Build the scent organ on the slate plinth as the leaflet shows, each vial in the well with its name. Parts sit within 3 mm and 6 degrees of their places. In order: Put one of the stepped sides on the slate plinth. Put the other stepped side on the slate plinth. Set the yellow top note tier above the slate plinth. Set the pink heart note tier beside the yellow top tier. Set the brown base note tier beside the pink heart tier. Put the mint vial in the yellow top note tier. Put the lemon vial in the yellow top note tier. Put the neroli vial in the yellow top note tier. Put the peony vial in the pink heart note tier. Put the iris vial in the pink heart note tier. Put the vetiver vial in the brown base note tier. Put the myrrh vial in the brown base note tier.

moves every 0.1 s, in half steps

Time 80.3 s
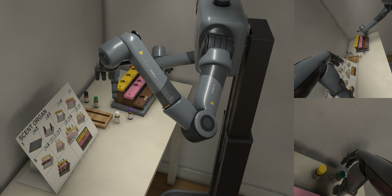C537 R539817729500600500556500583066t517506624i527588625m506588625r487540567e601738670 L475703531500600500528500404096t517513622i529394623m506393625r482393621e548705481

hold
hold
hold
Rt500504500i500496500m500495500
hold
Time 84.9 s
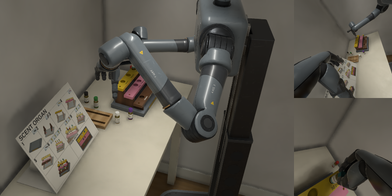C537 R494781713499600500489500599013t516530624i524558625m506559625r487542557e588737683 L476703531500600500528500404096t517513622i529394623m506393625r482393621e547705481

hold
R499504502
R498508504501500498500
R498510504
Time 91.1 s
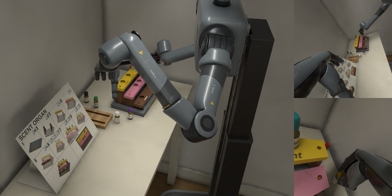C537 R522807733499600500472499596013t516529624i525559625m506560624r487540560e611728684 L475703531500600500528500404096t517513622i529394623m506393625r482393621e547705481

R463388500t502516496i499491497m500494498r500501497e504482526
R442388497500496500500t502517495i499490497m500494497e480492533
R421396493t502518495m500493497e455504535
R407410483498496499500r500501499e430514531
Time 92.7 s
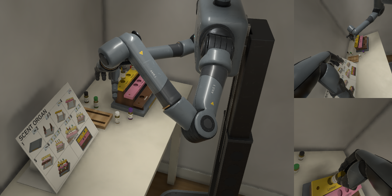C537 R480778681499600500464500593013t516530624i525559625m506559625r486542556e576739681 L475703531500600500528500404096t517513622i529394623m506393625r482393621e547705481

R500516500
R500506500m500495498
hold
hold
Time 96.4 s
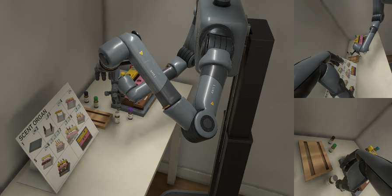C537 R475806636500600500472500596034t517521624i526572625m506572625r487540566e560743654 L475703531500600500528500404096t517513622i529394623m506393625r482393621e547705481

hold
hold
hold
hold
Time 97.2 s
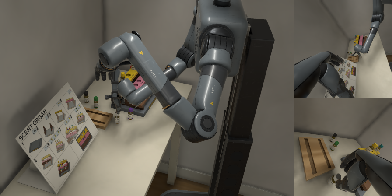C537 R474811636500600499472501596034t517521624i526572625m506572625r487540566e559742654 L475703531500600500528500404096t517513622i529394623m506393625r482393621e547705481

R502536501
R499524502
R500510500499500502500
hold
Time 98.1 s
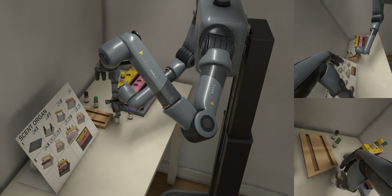C537 R475817636499600499472501596029t517524624i526570625m506569625r487540566e558742653 L475703531500600500528500404096t517513622i529394623m506393625r482393621e547705481

Rt500505500i500495500m500495500
Rt500504500i500495500m500495500
Rt500505500i500495500m500495500
Rt500505500i500495500m500495500
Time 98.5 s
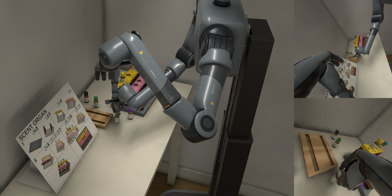C537 R475817636500600499472501596018t517530624i525564625m506563625r487540566e558742653 L475703531500600500528500404096t517513622i529394623m506393625r482393621e547705481

Rt500502500i500495500m500494500
Rt500502499i500499499m500499499
Rt501508497i500497499m500497498r500500499
Rt501515495i500496498m500496497r500500497
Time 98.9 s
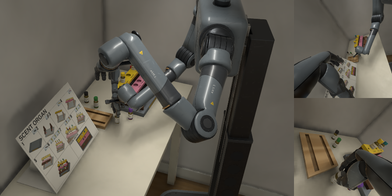C537 R475817636500600499472501596015t517530624i525562624m506562625r487540566e558742653 L475703531500600500528500404096t517513622i529394623m506393625r482393621e547705481

Rt502517495i499493498m500493497
Rr500500497
R500490500r500500497e497498507
R501474503t501514496i499492498m500492497r500500497e497498518
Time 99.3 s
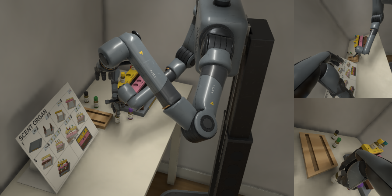C537 R475816636500600499472501596013t517533623i525563625m506562624r487540563e558742653 L475703531500600500528500404096t517513622i529394623m506393625r482393621e547705481

R505446504500502500500r500500497e505500528
R515424506500504500500e517504527
R534408517500504500500r500501497
R557404530501506498500
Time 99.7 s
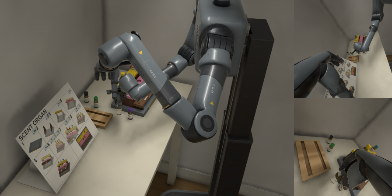C537 R478801638499600499474501597013t517532623i525562625m506561624r487540559e563743660 L475704531500600500528500404096t517513622i529394623m506393625r482393621e548705481

R574412546501508498500
R578428561500508500500m500493497r500501499
R572442581500508500500
R557454596501508498500
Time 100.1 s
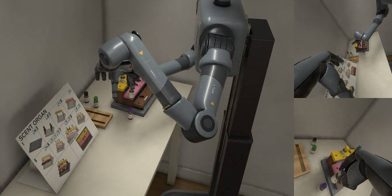C537 R494785651498600499479501598013t517532623i525562625m506561624r487542557e579743668 L476703531500600500528500404096t517513622i529394623m506393625r482393621e548705481

R528466609501508498500r500501499
R500474619503508499500
R485484624503508499500
R479492621501508498500
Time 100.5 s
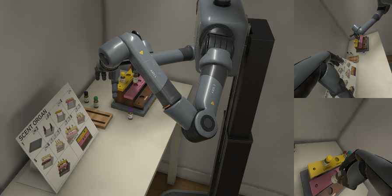C537 R496779677499600499485501599013t517532623i525562625m506561624r486543557e586739678 L475703531500600500528500404096t517513622i529394623m506393625r482393621e548705481

R467498608500506500500e482488538
R457504586502504501500e466490534
R465510557
R479514530502502501500
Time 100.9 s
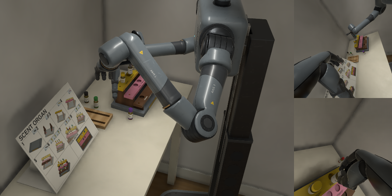C537 R488780696500600499488501599013t517532623i525562625m506561624r486543557e581737684 L475703531500600500528500404096t517513622i529394623m506393625r482393621e548705481

R489510511
R497504503
hold
hold
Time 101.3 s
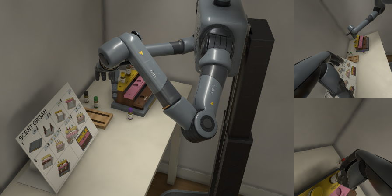C537 R487781697499600500489500599013t517532623i525562625m506561624r486543557e580737684 L475703531500600500528500404096t517513622i529394623m506393625r482393621e548705481

hold
hold
hold
R501504498504500502500
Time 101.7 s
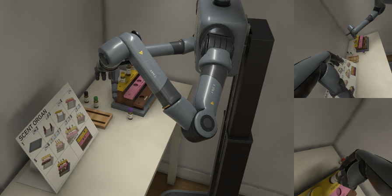C537 R487781697499600500489500599013t517532623i525562625m506561624r486543557e580737684 L475703531500600500528500404096t517513622i529394623m506393625r482393621e548705481

R501508498507500505500
R501512498507500505500
R501512498503500503500
R501512498
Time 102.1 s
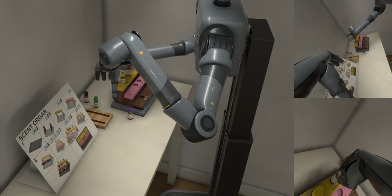C537 R487783697496600504489496599013t517532623i525562625m506561624r486543556e581737684 L475703531500600500528500404096t517513622i529394623m506393625r482393621e548705481

R500510500
R500510500
R500510500
R500510500
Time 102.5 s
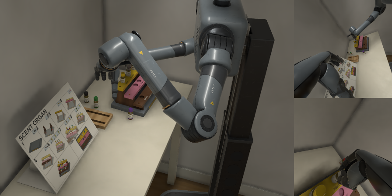C537 R487786697496600503489496599013t517532623i525562625m506561624r486543557e581738684 L475703531500600500528500404096t517513622i529394623m506393625r482393621e548705481

R500508500
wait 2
R500500500t501509497i500495498m500495498
Rt500502500i500499500m500499500
R500498500t500499500i500501500m500501500
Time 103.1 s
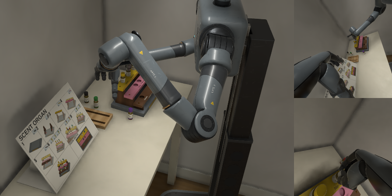C537 R487787697496600503489496599014t517532623i525562625m506561625r486543557e581738683 L475703531500600500528500404096t517513622i529394623m506393625r482393621e548705481

R500496500t500499500i500502500m500502500
R500490500t500499500i500502500m500502500
R502478501500502500500t500498500i500503500m500502500
R504452506500506500500t500493500i501507500m500507500r500499502
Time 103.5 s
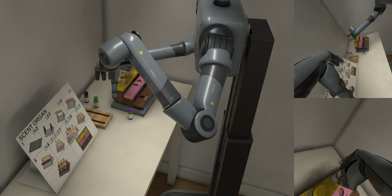C537 R487784697496600503490496599018t517530624i525565625m506564625r486543556e581738683 L475703531500600500528500404096t517513622i529394623m506393625r482393621e548705481

R510428517500514500500t500492500i501507500m500508500r500498506e492498508
R530424547500532500500r500497507e497498507
R552438578499548497500r500498506e501498503
R565458597497556497500r500500505e504498500
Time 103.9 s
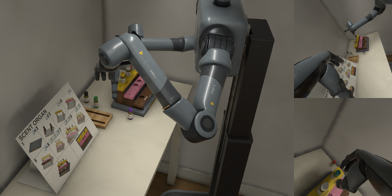C537 R493769707497600504512497599033t516522624i526572625m506572625r487540563e581737684 L475703531500600500528500404096t517513622i529394623m506393625r482393621e547705481

R570474606498558499500e504500500
R569486603498554499500e503500503
R561494591499546497500e497502497
R544498566501532498500e494502493
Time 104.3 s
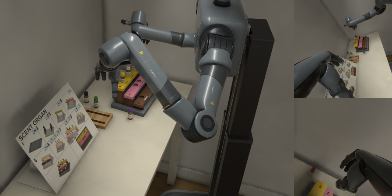C537 R508765728499600502549499587034t516522624i526572625m506572625r487540566e582737684 L476703531500600500528500404096t517513622i529394623m506393625r482393621e547705481

R526500541501518498500
R511500520
hold
R502500501502500501500
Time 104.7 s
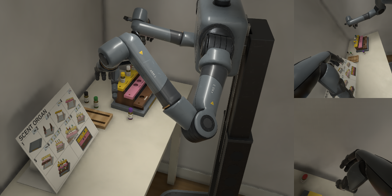C537 R511765734500600502555498583034t516522624i526572625m506572625r487541566e581737684 L475703531500600500528500404096t517513622i529394623m506393625r482393621e548705481

hold
B500500501
B500500510
B500500527
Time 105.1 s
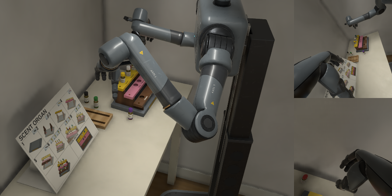C537 R511765733499600503555498584034t516522624i526572625m506572625r487541566e581737684 L476703530500600500529500404096t517513622i529394623m506393625r482393621e548705481

R497500497 L501500498 B500500547
L502500494 B500500559
R498496495 B500500563
L502500494 B500500558
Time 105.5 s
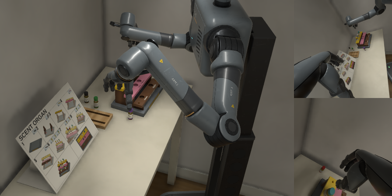C537 R489765718499600502541498591034t516522624i526572625m506572625r487541566e567737681 L488703513500600500544500410096t517513622i529394623m506393625r482393621e568705476

B500500546
B500500529
R502502505 L497500507 B500500511
R502502505 L497500507
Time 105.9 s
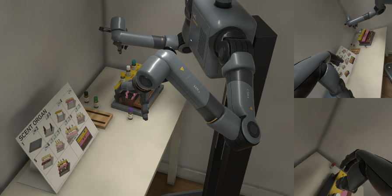C537 R478765708499600503532498595034t516522624i526572625m506572625r487541566e558737679 L497703503500600500552500415096t517513622i529394623m506393625r482393621e580705475

R500502504
hold
hold
hold
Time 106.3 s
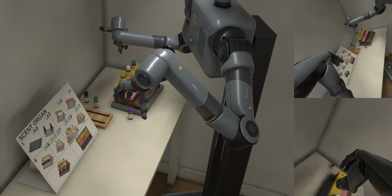C537 R478765709499600502532498595034t516522624i526572625m506572625r487541566e559737679 L497703504500600500552500415096t517513622i529394623m506393625r482393621e579705475

hold
hold
hold
R500506500 L500506500
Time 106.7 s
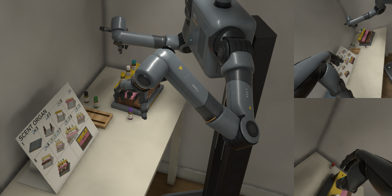C537 R479765709499600502532498595034t516522624i526572625m506572625r487541566e559737679 L497703504500600500552500415096t517513622i529394623m506393625r482393621e579705475

R500518500e500518500 L500518500e500518500
R500534500e500536500 L500534500e500536500
R500546500e501544498 L500548500e502546501
R500550500e503542499 L500550500e504544502
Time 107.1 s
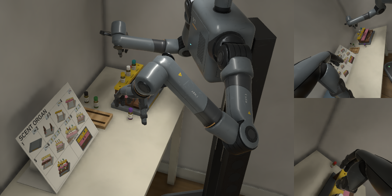C537 R478772709499600502532498595034t516522624i526572625m506572625r487541566e559744679 L497711504500600500552500415096t517513622i529394623m506393625r482393621e580712475

R500546500e503542499 L500544500e502542501
R500540500e500540500 L500540500e500540500
R500532500e499540502 L500534500e496538498
R500518500e498530504 L500518500e494526498
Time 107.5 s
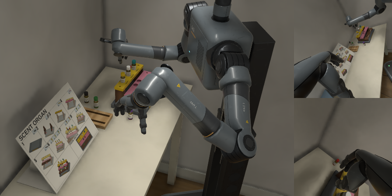C537 R478782709499600502532498595034t516522624i526572625m506572625r487541566e559752679 L497720504500600500552500415096t517513622i529394623m506393625r482393621e580721475

hold
hold
hold
hold
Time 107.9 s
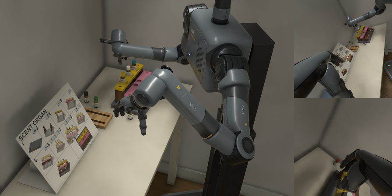C537 R478782709499600502532498595034t516522624i526572625m506572625r487541566e559754679 L497720504500600500552500415096t517513622i529394623m506393625r482393621e579722474

R505500513500504500500
R511500531500508500500
R518504555500518500500
R527508581498528499500
